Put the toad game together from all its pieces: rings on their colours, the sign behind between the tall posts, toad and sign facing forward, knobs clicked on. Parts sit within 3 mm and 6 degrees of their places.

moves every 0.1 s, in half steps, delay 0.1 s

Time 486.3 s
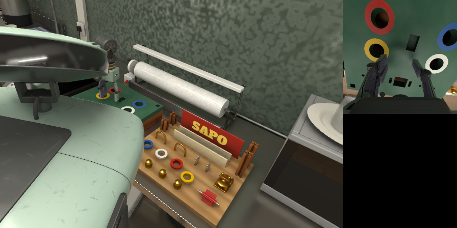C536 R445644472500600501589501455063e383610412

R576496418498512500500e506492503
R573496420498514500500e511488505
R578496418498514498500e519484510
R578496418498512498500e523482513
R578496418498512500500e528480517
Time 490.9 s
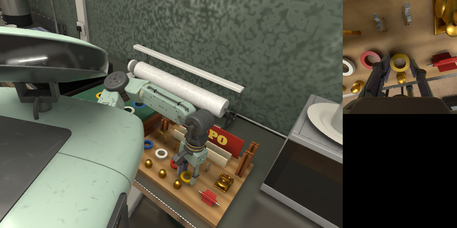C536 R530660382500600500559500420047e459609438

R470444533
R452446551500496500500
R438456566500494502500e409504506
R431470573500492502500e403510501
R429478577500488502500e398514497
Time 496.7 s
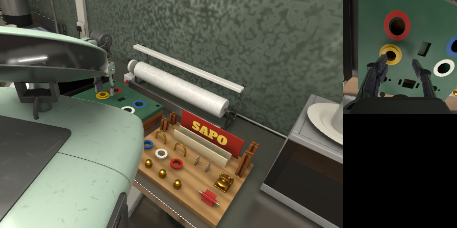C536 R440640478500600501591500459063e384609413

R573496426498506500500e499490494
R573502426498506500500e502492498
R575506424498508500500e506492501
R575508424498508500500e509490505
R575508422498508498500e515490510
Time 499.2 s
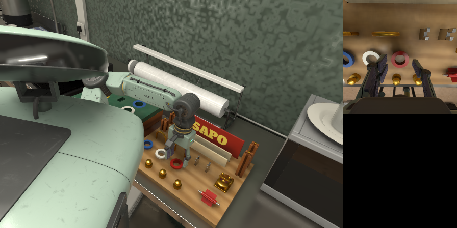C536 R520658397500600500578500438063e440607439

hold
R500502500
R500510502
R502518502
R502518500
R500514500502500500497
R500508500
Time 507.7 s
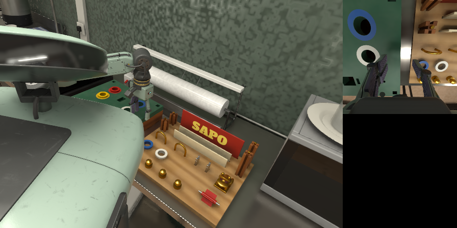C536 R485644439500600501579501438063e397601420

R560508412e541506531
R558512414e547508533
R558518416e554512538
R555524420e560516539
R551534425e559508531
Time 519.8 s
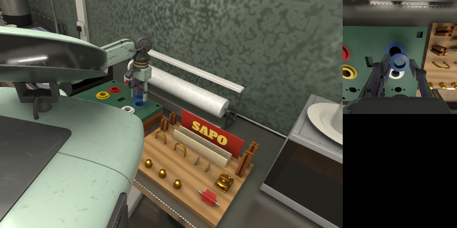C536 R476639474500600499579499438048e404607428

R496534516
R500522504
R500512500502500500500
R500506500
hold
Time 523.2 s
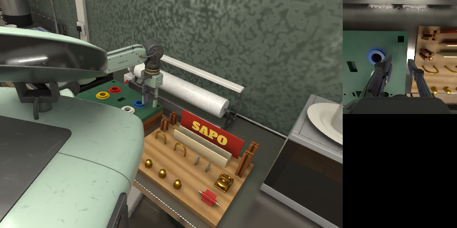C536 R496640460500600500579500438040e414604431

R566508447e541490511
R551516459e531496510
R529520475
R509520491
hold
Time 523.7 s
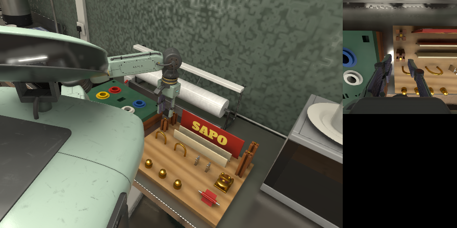C536 R508643451500600500579500438040e421603434

hold
hold
R502518500
R502538498
R500554498
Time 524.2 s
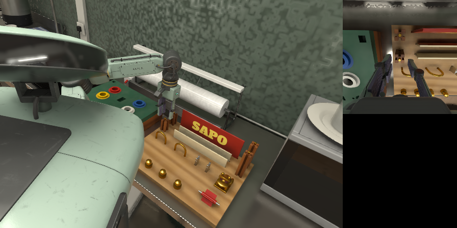C536 R508648450500600500578500438040e421606434

R500560500500500500496
R500552500e495520506
R500532500e496508502
R500514500
hold
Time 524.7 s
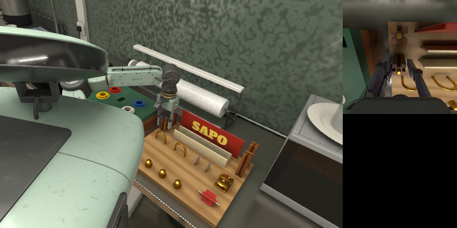C536 R508659450500600500578500438036e420610436

R500500500
R500500500500500500481
hold
hold
hold
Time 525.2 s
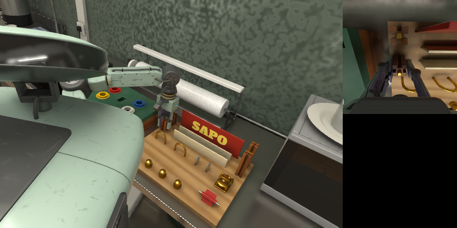C536 R508659450500600500579500438028e420610436

hold
hold
hold
hold
R500498500
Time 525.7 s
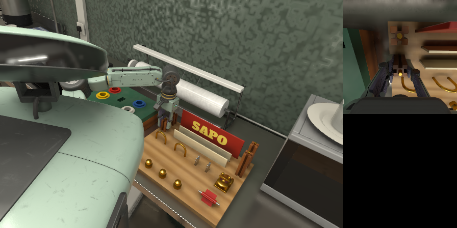C536 R508659450500600500578500438027e420610436

R500490500
R500478500
R498460500
R494442501
R475426505e490466483
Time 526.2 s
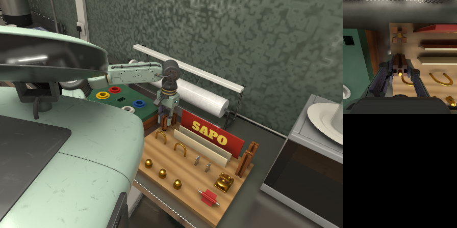C536 R508651451500600500578500438027e420607435

R455416507e473464475
R430424512e455476471
R410442516e439488467
R399462519e431500466
R395474520e429508466
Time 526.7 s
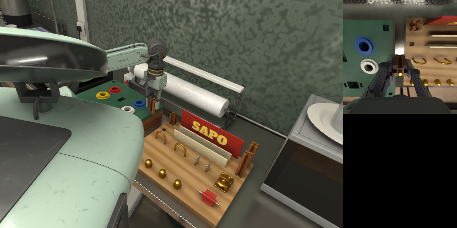C536 R485632455501600500578499438027e406602426

R393486520e432514464
R391492520e432512458
R393494520e434494444
R389494522e438492441
R391496520e446502448
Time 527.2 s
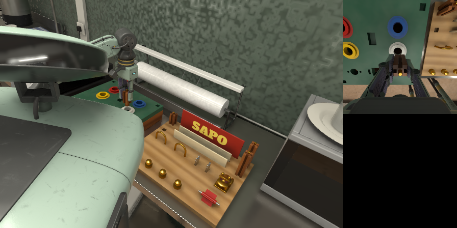C536 R454630460501600500579499438027e388603413

R393496520e452492442
R393496520e458492443
R391494520e463506454
R391496520e469500454
R391498520e475488451
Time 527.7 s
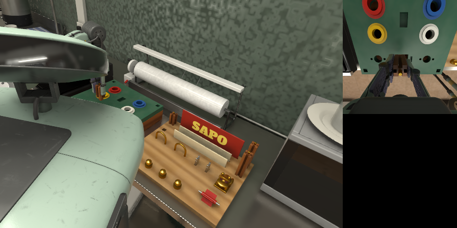C536 R424629465501600499578499438027e376603399

R391498520e478496461
R395502520e481508474
R397510521e482516480
R403516517e484520484
R426526514e486514482
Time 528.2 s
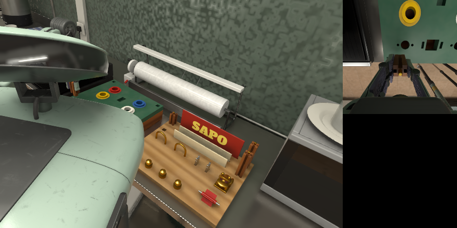C536 R397631470501600499579499438027e371606392

R453534509e491498477
R477530505e494496481
R494522501e495502491
R502514500
R502506500
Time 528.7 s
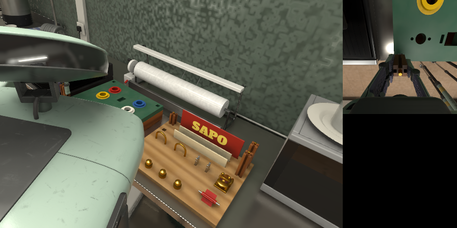C536 R392638471500600500578500438027e370606389

R500502500
hold
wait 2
R500502500500502500500
R500504500
R500506498
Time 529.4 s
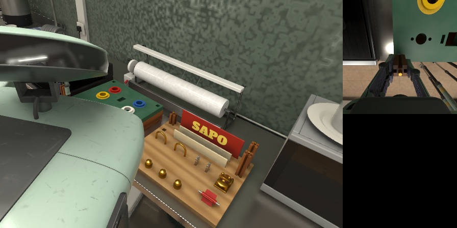C536 R392638471500600500578500437027e369606389

R500510498
R500512500
R500512500
R500512500
R500516502
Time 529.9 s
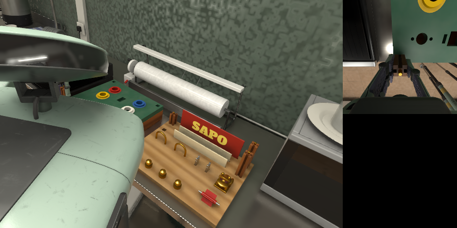C536 R392640471500600500578500437027e369608388

R500518502
R500520502
R500524502
R500526502
R500526502
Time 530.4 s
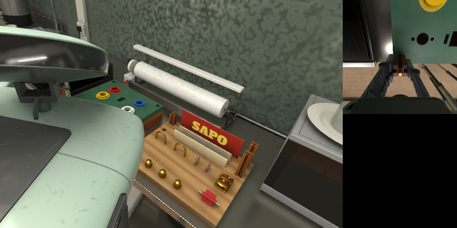C536 R392642471500600500578500437027e368609388

hold
R500518502
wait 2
R500510502
R500504502
R500500500e500494496
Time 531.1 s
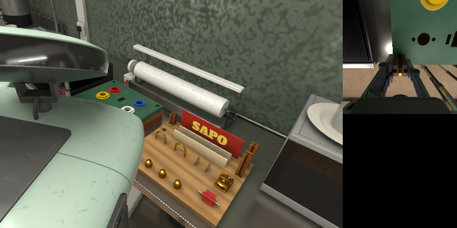C536 R392643471500600500578500437027e368610388

R500496500
hold
hold
R500500500
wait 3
R500500500500500500510
R500500500500500500506
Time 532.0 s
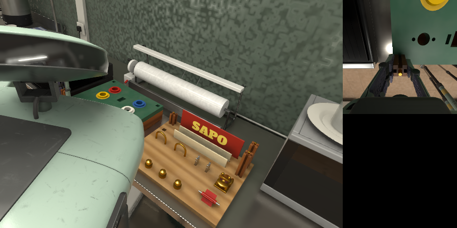C536 R392643471500600500578500437027e368609388

hold
hold
R500494500500500500507
R500482500
R502464498502500500500
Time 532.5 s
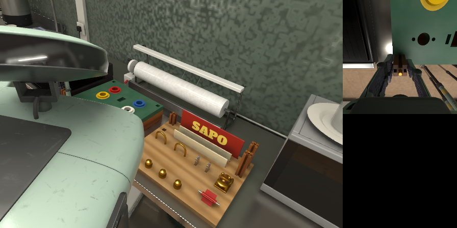C536 R392642471500600499578500437036e369608388

R504444498
R515432494e518464502
R538436482e518460500
R562452471498500500480e512476499
R583470461e508488503
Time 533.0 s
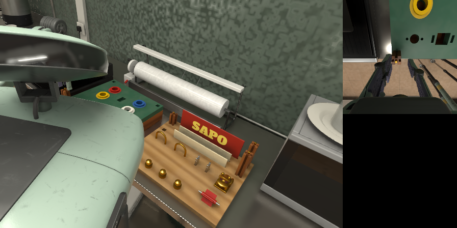C536 R400625467500600500578500437039e372600389

R593488456
R598498455
R598506455
R596512454
R598516455
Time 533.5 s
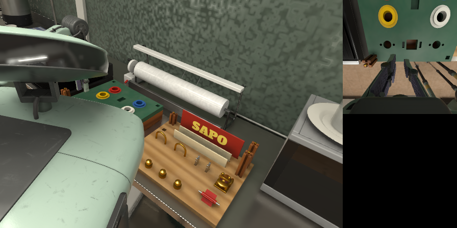C536 R424625456499600500578501437020e374598390

R596518454
R598518455
R595516456e522504541
R598516455
R593516456
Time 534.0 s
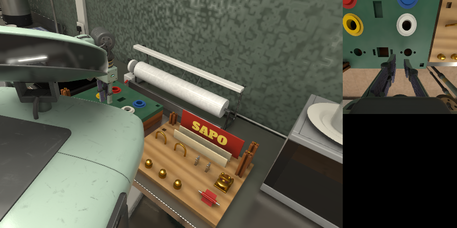C536 R450629444499600500578501437020e380597398

R596516454e540486541
R595516456e546500557
R598518455e554516575
R596518454e561510569
R596516454e571510568
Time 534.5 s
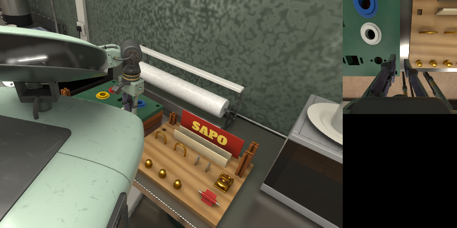C536 R479634430500600500578501437020e393596414

R598516455e580504561
R595516456e588510560
R595514456e593506553
R595516456e601512552
R596518454e604510544
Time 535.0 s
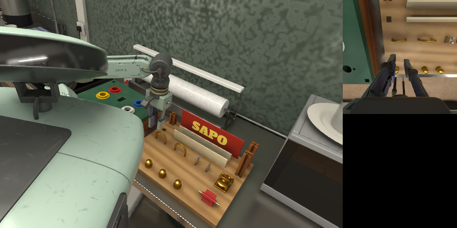C536 R506638418499600500578501437020e419598430

R595518456e608518538
R596520454e610516528
R593524456
R589526460e598508507
R578530465e591528510
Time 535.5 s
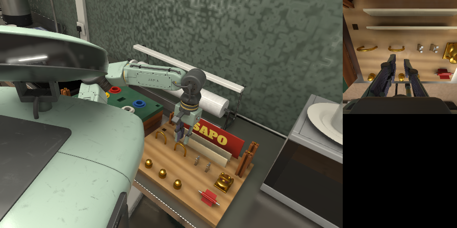C536 R529644407499600500578501437020e448600436

R561534473e572532508
R542534483e544520503
R521528492
R506518497
R500508500
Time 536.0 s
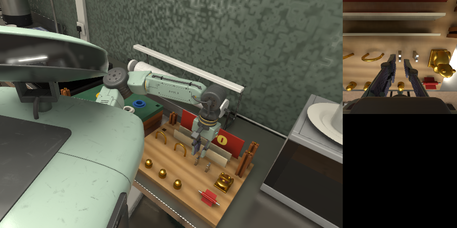C536 R541652401500600500578500437020e460605437

hold
hold
R500510502
R500524504
R500538502
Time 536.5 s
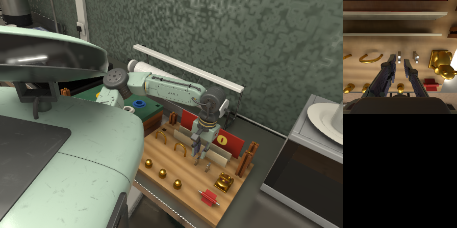C536 R541655402500600500578500437020e459607438

R500544500500500500496
R502536500
R500522500
hold
R500502500
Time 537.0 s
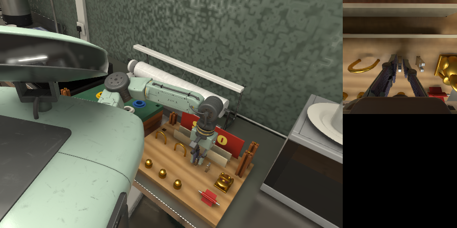C536 R541663402500600500578500437016e460611439

R500500500500500500484
hold
hold
hold
hold
